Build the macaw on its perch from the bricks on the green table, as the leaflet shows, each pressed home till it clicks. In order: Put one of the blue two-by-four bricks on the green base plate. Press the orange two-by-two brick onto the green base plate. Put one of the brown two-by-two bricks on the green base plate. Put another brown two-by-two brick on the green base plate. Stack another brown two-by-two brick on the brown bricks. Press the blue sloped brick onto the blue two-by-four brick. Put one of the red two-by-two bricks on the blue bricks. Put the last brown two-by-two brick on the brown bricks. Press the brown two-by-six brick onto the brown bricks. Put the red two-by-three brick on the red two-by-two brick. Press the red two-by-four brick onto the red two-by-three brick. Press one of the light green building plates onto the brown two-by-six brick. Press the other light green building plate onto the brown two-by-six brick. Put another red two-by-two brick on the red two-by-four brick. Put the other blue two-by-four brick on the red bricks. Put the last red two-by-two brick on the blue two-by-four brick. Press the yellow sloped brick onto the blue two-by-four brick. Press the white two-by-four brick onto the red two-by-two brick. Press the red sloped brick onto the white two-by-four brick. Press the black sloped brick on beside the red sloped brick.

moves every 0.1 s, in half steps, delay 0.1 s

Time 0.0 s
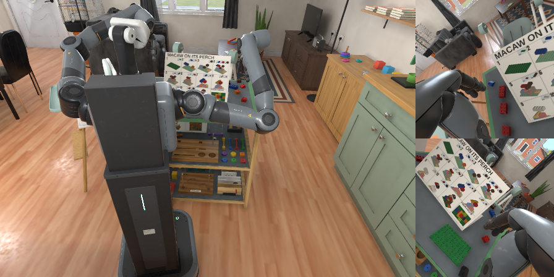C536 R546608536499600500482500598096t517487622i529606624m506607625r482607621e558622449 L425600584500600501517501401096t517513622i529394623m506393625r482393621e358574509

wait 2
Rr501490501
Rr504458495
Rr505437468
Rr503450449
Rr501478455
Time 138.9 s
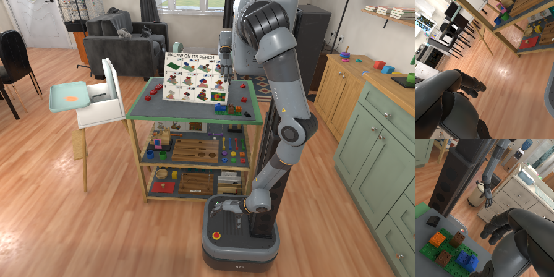C536 R529629580500600500497500400058t516509623i527584624m506584624r487541566e536496592 L525726409480597487582509443096t517513622i529394623m506393625r482393621e567594394

R412520513500530500500
R403522515500534500500
R399520514502540501500
R403518512502542501500
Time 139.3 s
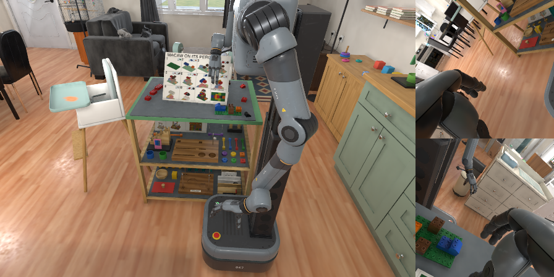C536 R511634583501600500476500403058t516509623i527584624m506584624r487541566e539503596 L525726409480597487582509443096t517513622i529394623m506393625r482393621e567593394

R403516512501544503500
R404514513501546503500
R404512513502548501500
R403512512500550500500
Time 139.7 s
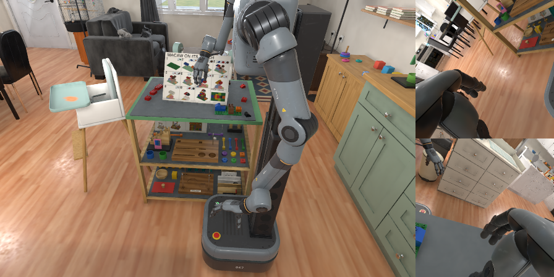C536 R491637585500600500447500415058t516509623i527584624m506584624r487541566e542513599 L525726409480597487582509443096t517513622i529394623m506393625r482393621e567593394

R403512512499550502500
R407512513501550503500
R407512513502550501500
R405512511502550501500
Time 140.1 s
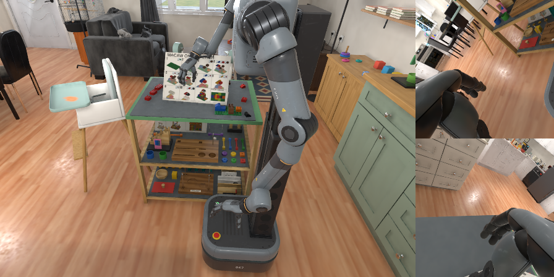C536 R470640588500600499419500441058t516509623i527584624m506584624r487541566e543524601 L525726409480597487582509443096t517513622i529394623m506393625r482393621e567593394

R404512510502550501500
R405514511502550501500
R405514511502548501500
R405516511502546501500
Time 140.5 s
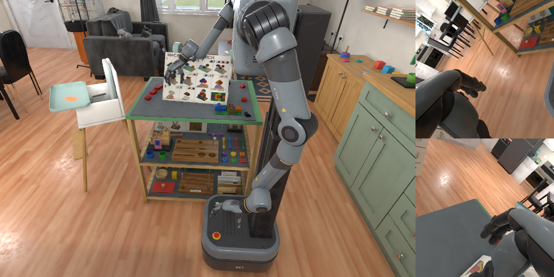C536 R450643591500600499403500474058t516509623i527584624m506584624r487541566e537534602 L525726409480597487582509443096t517513622i529394623m506393625r482393621e567593394

R405520511502546501500
R405528511502544501500
R407536513501540498500
R407546513501538498500
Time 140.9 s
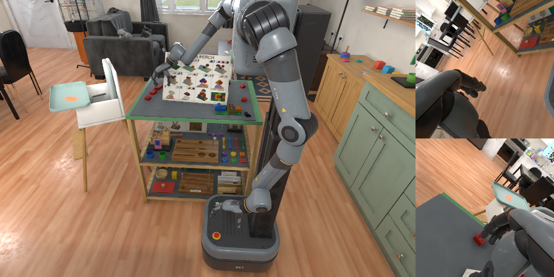C536 R429647594500600499400500508058t516509623i527584624m506584624r487541566e524545599 L525726409480597487582509443096t517513622i529394623m506393625r482393621e567593394

R413550511503534499500
R421554509503528499500e428566441
R434548508502518501500e431554440
R446538506502508501500
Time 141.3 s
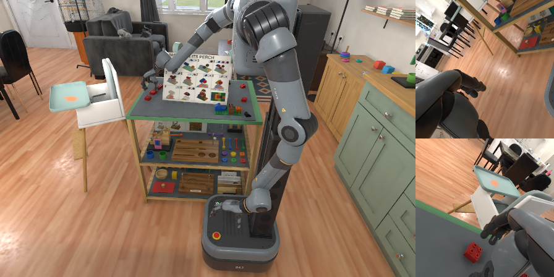C536 R410658596501600499406501533058t516509623i527584624m506584624r487541566e508559589 L525726409480597487582509443096t517513622i529394623m506393625r482393621e567593394

R465526507
R479516503
hold
hold
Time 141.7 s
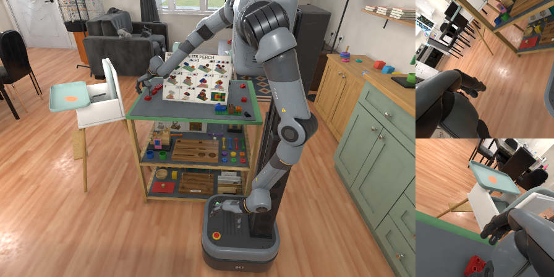C536 R402664597500600499407501536058t516509623i527584624m506584624r487541566e498565579 L525726409480597487582509443096t517513622i529394623m506393625r482393621e567593394

hold
hold
R508502510502502501500t500504500i500497500m500498500
R516506520502504501500t500506500i499495500m500496500
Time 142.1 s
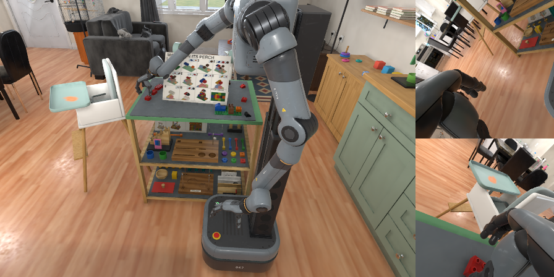C536 R402664597500600500407500536058t516509623i527584624m506584624r487541566e498565579 L525726409480597487582509443096t517513622i529394623m506393625r482393621e567594394

R515510517i499495500m500496500
R506514509t500501500i500499500m500500501
R500524500t501506500i500497500m500498500r500500499
R499534497t500501500i500499500m500498500r500499500
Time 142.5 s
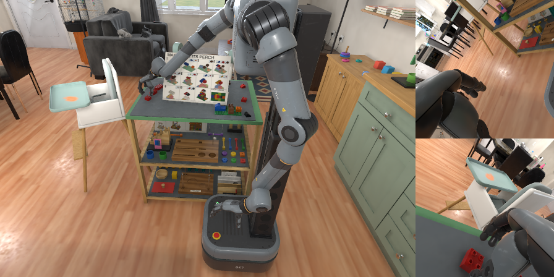C536 R404666600499600500407499538049t516514623i527579624m506581624r487541566e500567579 L525726409480597487582509443096t517513622i529394623m506393625r482393621e567594394

R501534498t500504500i500497500m500497500
R502526501t500499500i500500501r500500501
Ri500500501
R499502502t500498500i500501500
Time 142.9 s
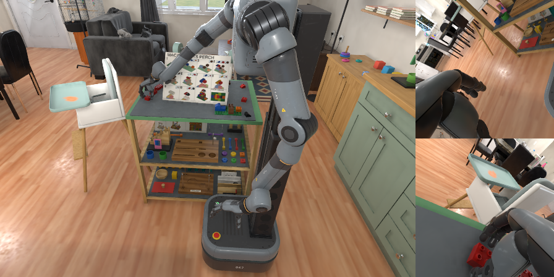C536 R404672600499600500407499538044t517517623i526577625m506578624r487540567e497572573 L525726409480597487582509443096t517513622i529394623m506393625r482393621e567594394

hold
hold
hold
hold
Rt500505500i500495500m500495500
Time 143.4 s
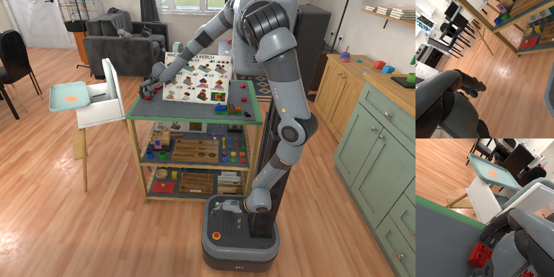C536 R404673600499600500407499538046t517516623i526578625m506578624r487540567e497572572 L525726409480597487582509443096t517513622i529394623m506393625r482393621e567594394

hold
Rt500505500i499495500m500495500
Rt500504500i499494500m500495500
Rt500503500i499494500m500495500
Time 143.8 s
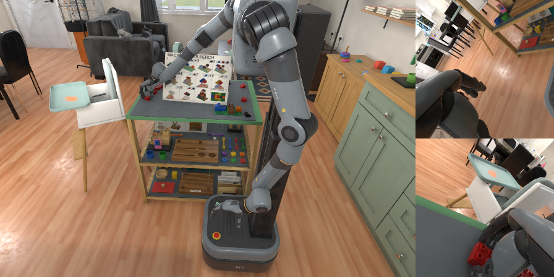C536 R404673600499600500407499538036t517520623i526573625m506572624r487540567e497572572 L525726409480597487582509443096t517513622i529394623m506393625r482393621e567594394

Rt500503500i499494500m500495500
Rt500504500i499494500m500495500
Rt500499500i500499500m500498500
Rt501511498i500494498m500496498r500500498
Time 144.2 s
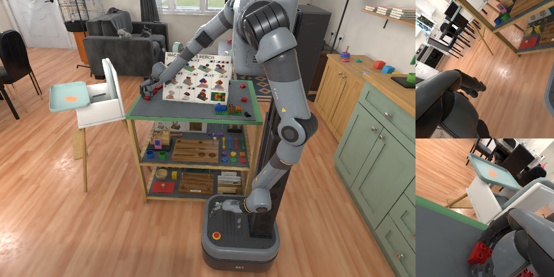C536 R404672600499600500407499538029t517522624i525567625m506567625r487540567e497572572 L525726409480597487582509443096t517513622i529394623m506393625r482393621e567594394

Rt502523494i499489496m500491496r500500497
Rt503532489i499485495m500487494r500500497
Rr500500497
Rt504531490i499484495m500486495r500500497
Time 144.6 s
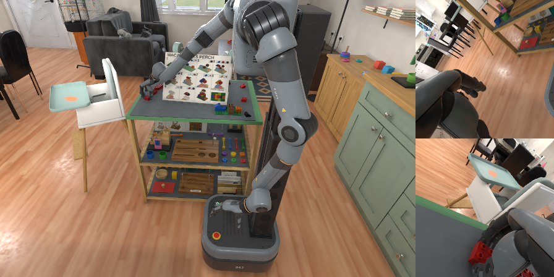C536 R404673600499600500407499538026t516524623i525566624m506567624r487540564e497572572 L525726409480597487582509443096t517513622i529394623m506393625r482393621e567594394

Rt504530490r500500497
Rr500500497
hold
Rr500501497
hold
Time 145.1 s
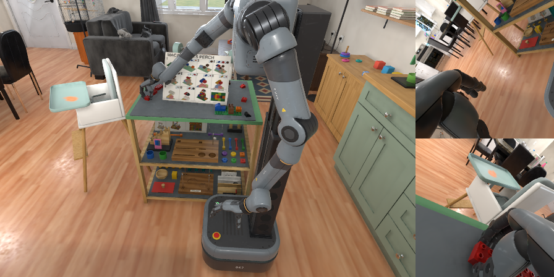C536 R404673600499600500407499538025t516524623i525566624m506566624r487540560e497572572 L525726409480597487582509443096t517513622i529394623m506393625r482393621e567594394

hold
Rr500501499
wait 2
R500494500498500499500
R500484500
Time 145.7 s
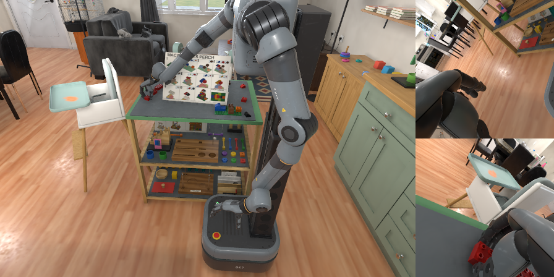C536 R404673600499600500407499538025t516524623i525566624m506566624r487542557e497572572 L525726409480597487582509443096t517513622i529394623m506393625r482393621e567594394

R502462501499500502500
R506436501495498504500
R514416497486496510500
R526406488476490516500
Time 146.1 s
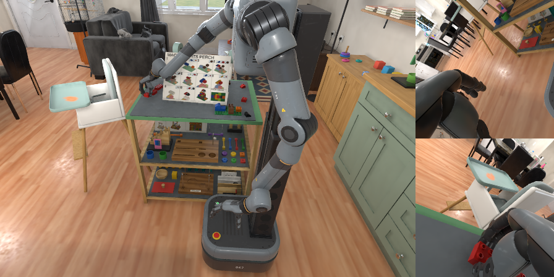C536 R404665600498600499407499537025t516524623i525566624m506566624r487542557e501566580 L525726409480597487582509443096t517513622i529394623m506393625r482393621e567594394

R539408475472486515500
R553418457472486511500
R566442440478486505500
R577468426484486499500t505531489r500501499
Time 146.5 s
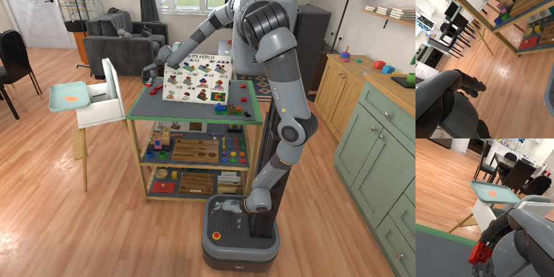C536 R412646594489598481405495530025t516524623i525566624m506566624r487542557e516552595 L525726409480597487582509443096t517513622i529394623m506393625r482393621e567594394

R583494417492488495500
R584512418500490493500e552494511
R588522420507494493500
R590524424513500494500
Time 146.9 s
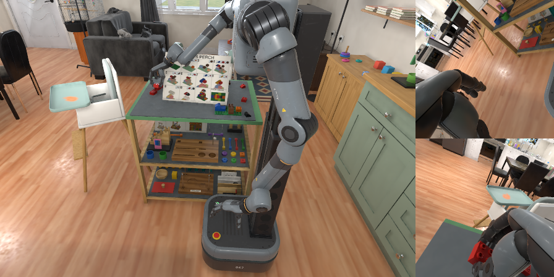C536 R429643578493597475403499522025t517525623i525566625m506567624r486543556e529548599 L525726409480597487582509443096t517513622i529394623m506393625r482393621e567594394

R591520427512506496500
R594514429510514499500
R595510435503522502500e565524491
R593508445498532503500e568526486
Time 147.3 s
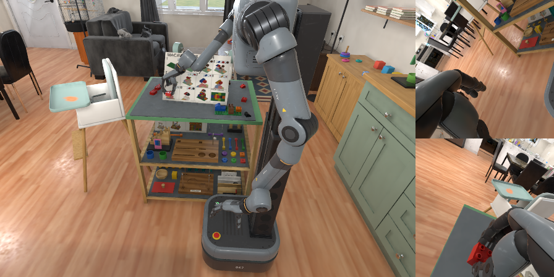C536 R449647562495599484404500526025t517525623i525566625m506567624r486543556e542553599 L525726409480597487582509443096t517513622i529394623m506393625r482393621e567594394

R593506454491540504500e576526481
R592508466486548503500e579526476
R591508479486552503500e576522472
R590510488485556502500e577518468
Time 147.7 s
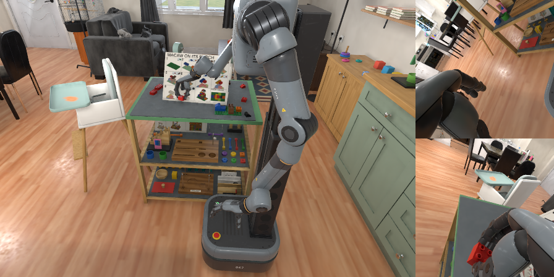C536 R468648552488597481415499552025t517525623i525566625m506567624r486543556e558558595 L525726409480597487582509443096t517513622i529394623m506393625r482393621e567594394

R588510503488558500500e572512467
R587510519495558497500e568508467
R584510532499554494500e559500471
R584512539504550490500e552496474
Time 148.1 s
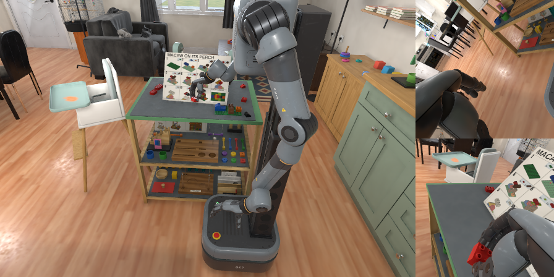C536 R487649552479596481444504583025t517525623i525566625m506567624r486543556e574560588 L525726409480597487582509443096t517513622i529394623m506393625r482393621e567594394

R588518541506548487500e543498473
R588522541509544482500e537500476
R588524536508540479500e531502477
R584526532508536476500e528504478
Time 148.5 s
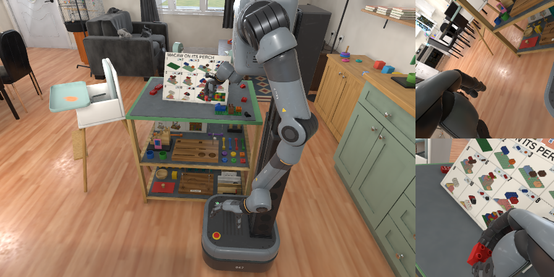C536 R505652561482598492477504597025t517525623i525566625m506567624r486543556e584559583 L525726409480597487582509443096t517513622i529394623m506393625r482393621e567593394

R578524526507530478500e522504481
R565518517504524482500e517502485
R547512511502516485500
R529508506502510489500
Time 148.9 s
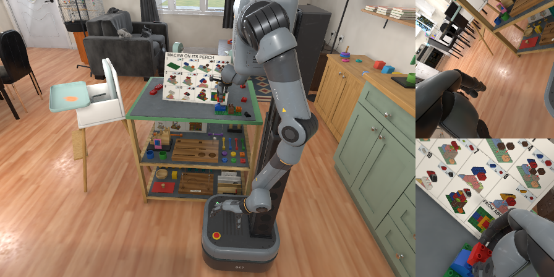C536 R522656567495600499500501600025t517525623i525566625m506567624r486543556e589559579 L525726409480597487582509443096t517513622i529394623m506393625r482393621e567594394

R517506503501506494500
hold
hold
hold
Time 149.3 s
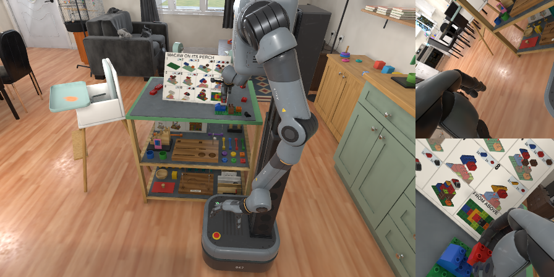C536 R526657568500600500505500600025t517525623i525566625m506567624r486543556e590559577 L525726409480597487582509443096t517513622i529394623m506393625r482393621e567594394

R500502493502500501500
R499504487503498502500
R499510490502498504500
R499516494
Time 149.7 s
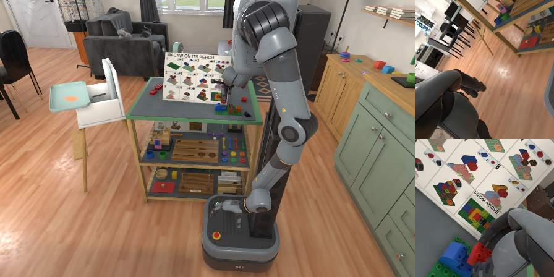C536 R526658566499600502504498600025t517525623i525566625m506567624r486543556e590560577 L525726409480597487582509443096t517513622i529394623m506393625r482393621e567594394

R500520500
R500520500
R498520499
R496518500
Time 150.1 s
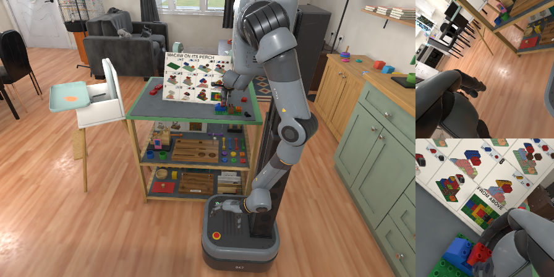C536 R526662566498600502504498600025t517525623i525566625m506567624r486543556e590563575 L525726409480597487582509443096t517513622i529394623m506393625r482393621e567594394

R496514500
R496510495
R497504493
R500502496
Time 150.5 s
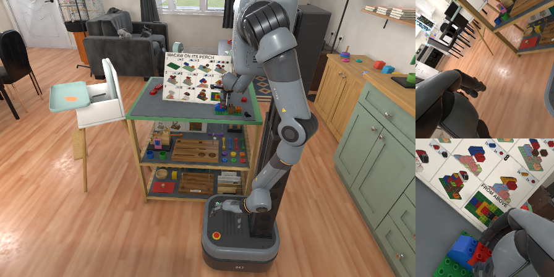C536 R525665565498600502504498600025t517525623i525566625m506567624r486543556e589566574 L525726409480597487582509443096t517513622i529394623m506393625r482393621e567594394

R499504502
R500506507e493498507
R500504512
R501504513
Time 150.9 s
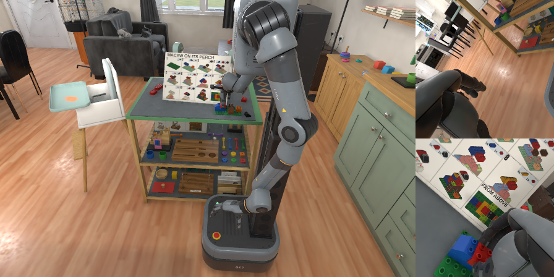C536 R525665565498600502504498600025t517524623i525566625m506566624r486543556e588566575 L525726409480597487582509443096t517513622i529394623m506393625r482393621e567594394

R499502509
R500500504
R500502500
R502506497
